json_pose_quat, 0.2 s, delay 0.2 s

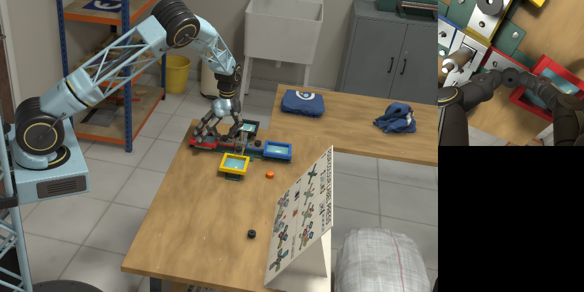R 777 217 72, 4 0 -100, -100 9 -4, 20, tips 0 -23 175, 30 115 165, 0 20 177, -30 115 164. Base. Camera -28 -1409 1117, 37 77 -52, 92 -39 7
{"arm": {"position": [0.777, 0.217, 0.072], "rotation": [0.012, -0.676, 0.737, -0.014], "gripper": 0.020, "thumb": [0.000, -0.023, 0.175], "index": [0.030, 0.115, 0.165], "middle": [0.000, 0.020, 0.177], "ring": [-0.030, 0.115, 0.164]}, "base": [0.000, 0.000, 0.000]}

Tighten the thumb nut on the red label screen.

{"arm": {"position": [0.776, 0.219, 0.072], "rotation": [0.006, -0.377, 0.926, -0.018], "gripper": 0.005, "thumb": [0.000, -0.006, 0.169], "index": [0.030, 0.102, 0.173], "middle": [0.000, -0.004, 0.167], "ring": [-0.030, 0.103, 0.173]}}
